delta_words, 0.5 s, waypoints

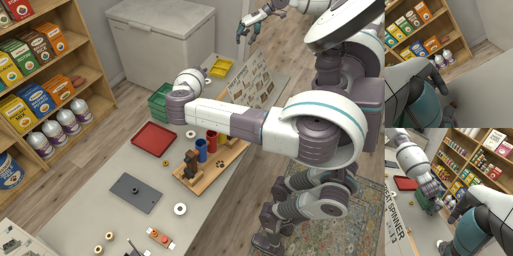R 236 750 1239, -20 98 -4, -97 -21 -10, 26, tips 21 26 153, 22 90 155, 9 54 93. L -124 1072 1189, -5 100 4, 88 6 -48, 13, tips 24 -35 133, 26 -82 135, 8 -54 93. Base. Camera 1907, -4 76 65, 100 6 0

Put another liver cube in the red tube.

R right 0t500500500i500500500m500500500 L left 7 down 39 away 1 ccw 2 open 1t500499500i500500500m500500501 B500500500
